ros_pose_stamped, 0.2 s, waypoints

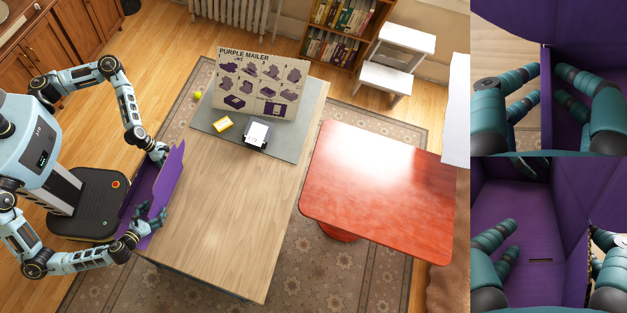R 540 -150 822, 35 87 -33, 94 -32 16, 68, tips 18 -42 131, 19 42 131, -19 43 131, -19 -45 131. L 587 63 826, 68 -17 -72, -25 -97 -1, 13, tips 19 14 128, 19 -15 129, -19 -14 128, -19 15 130. Base. Camera 843 -471 2094, 0 43 -90, 99 10 5
right_pose: {position: {x: 0.5403, y: -0.1498, z: 0.8219}, orientation: {x: -0.636, y: -0.513, z: -0.504, w: 0.281}}
right_gripper: {position: 0.0683}
right_thumb: {thumb_x: 0.0185, thumb_y: -0.0424, thumb_z: 0.1307}
right_index: {index_x: 0.0186, index_y: 0.0421, index_z: 0.1315}
right_middle: {middle_x: -0.0186, middle_y: 0.0431, middle_z: 0.1310}
right_ring: {ring_x: -0.0186, ring_y: -0.0450, ring_z: 0.1310}
left_pose: {position: {x: 0.5867, y: 0.0633, z: 0.8259}, orientation: {x: 0.919, y: -0.117, z: 0.374, w: 0.045}}
left_gripper: {position: 0.0126}
left_thumb: {thumb_x: 0.0185, thumb_y: 0.0139, thumb_z: 0.1281}
left_index: {index_x: 0.0186, index_y: -0.0149, index_z: 0.1286}
left_middle: {middle_x: -0.0186, middle_y: -0.0140, middle_z: 0.1285}
left_ring: {ring_x: -0.0186, ring_y: 0.0150, ring_z: 0.1295}
base: {forward: 0.0000, left: 0.0000, turn_left: 0.000}

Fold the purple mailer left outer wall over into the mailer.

right_pose: {position: {x: 0.5417, y: -0.1495, z: 0.8136}, orientation: {x: -0.634, y: -0.517, z: -0.506, w: 0.271}}
right_gripper: {position: 0.0687}
right_thumb: {thumb_x: 0.0185, thumb_y: -0.0433, thumb_z: 0.1309}
right_index: {index_x: 0.0186, index_y: 0.0425, index_z: 0.1315}
right_middle: {middle_x: -0.0186, middle_y: 0.0437, middle_z: 0.1311}
right_ring: {ring_x: -0.0186, ring_y: -0.0430, ring_z: 0.1320}
left_pose: {position: {x: 0.5876, y: 0.0623, z: 0.8247}, orientation: {x: 0.919, y: -0.117, z: 0.373, w: 0.045}}
left_gripper: {position: 0.0110}
left_index: {index_x: 0.0186, index_y: -0.0132, index_z: 0.1284}
left_middle: {middle_x: -0.0186, middle_y: -0.0137, middle_z: 0.1287}
left_ring: {ring_x: -0.0186, ring_y: 0.0146, ring_z: 0.1294}
base: {forward: -0.0001, left: 0.0001, turn_left: 0.000}
